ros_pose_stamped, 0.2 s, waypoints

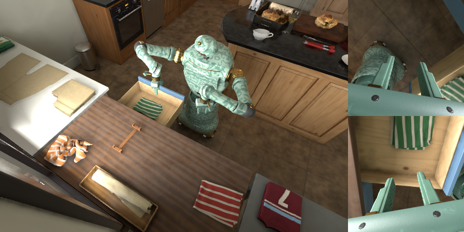R 497 -217 936, 1 0 -100, -94 -34 -1, 40. L 476 146 905, 1 0 -100, 58 -82 0, 42. Base. Camera 1241 351 1920, -51 -28 -81, -51 86 2
right_pose: {position: {x: 0.4975, y: -0.2170, z: 0.9356}, orientation: {x: -0.817, y: 0.576, z: -0.005, w: 0.002}}
right_gripper: {position: 0.0403}
left_pose: {position: {x: 0.4758, y: 0.1463, z: 0.9053}, orientation: {x: -0.953, y: -0.302, z: -0.004, w: 0.000}}
left_gripper: {position: 0.0420}
base: {forward: 0.0000, left: 0.0000, turn_left: 0.000}

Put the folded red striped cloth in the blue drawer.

right_pose: {position: {x: 0.4982, y: -0.2184, z: 0.9347}, orientation: {x: -0.817, y: 0.576, z: -0.004, w: 0.002}}
left_pose: {position: {x: 0.4762, y: 0.1449, z: 0.9051}, orientation: {x: -0.953, y: -0.302, z: -0.004, w: 0.001}}
base: {forward: 0.0029, left: 0.0419, turn_left: 0.001}
